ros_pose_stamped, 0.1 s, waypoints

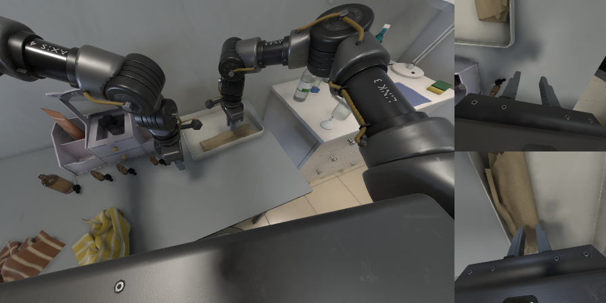R 580 -118 78, 4 1 -100, 97 24 4, 22. L 413 93 118, -1 0 -100, -99 -10 1, 39. Base. Head -11 55. Camera 121 -15 563, 56 -11 -82, -19 -98 0
right_pose: {position: {x: 0.5805, y: -0.1183, z: 0.0780}, orientation: {x: 0.618, y: 0.786, z: 0.013, w: 0.013}}
right_gripper: {position: 0.0223}
left_pose: {position: {x: 0.4130, y: 0.0929, z: 0.1183}, orientation: {x: 0.743, y: -0.669, z: -0.003, w: 0.001}}
left_gripper: {position: 0.0391}
base: {forward: 0.0000, left: 0.0000, turn_left: 0.000}
head: {pan: -0.189, tilt: 0.967}

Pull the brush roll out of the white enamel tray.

right_pose: {position: {x: 0.5826, y: -0.1340, z: 0.0780}, orientation: {x: 0.621, y: 0.783, z: 0.017, w: 0.018}}
right_gripper: {position: 0.0251}
left_pose: {position: {x: 0.4251, y: 0.0498, z: 0.1083}, orientation: {x: 0.760, y: -0.650, z: -0.003, w: 0.001}}
left_gripper: {position: 0.0419}
base: {forward: 0.0003, left: 0.0000, turn_left: 0.001}
